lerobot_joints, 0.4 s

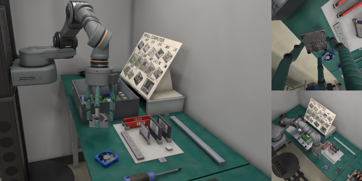R joints -9 91 50 66 -22 66 -16, 274 -476 86, -4 -13 -99, 99 15 -6, 82. Torso joints 719. Base. Camera 101 -1214 491, 37 86 -35, 93 -37 5
{"j1.pos": -9.4, "j2.pos": 90.5, "j3.pos": 50.4, "j4.pos": 66.4, "j5.pos": -22.4, "j6.pos": 65.7, "j7.pos": -15.6, "grip.pos": 64, "t1.pos": 718.6, "forward.pos": 0.0, "left.pos": 0.0, "turn_left.pos": 0.0}

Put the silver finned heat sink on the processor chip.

{"j1.pos": -14.8, "j2.pos": 93.0, "j3.pos": 42.5, "j4.pos": 70.7, "j5.pos": -23.6, "j6.pos": 70.6, "j7.pos": -18.4, "grip.pos": 58, "t1.pos": 718.2, "forward.pos": 0.0, "left.pos": -0.2, "turn_left.pos": 0.0}
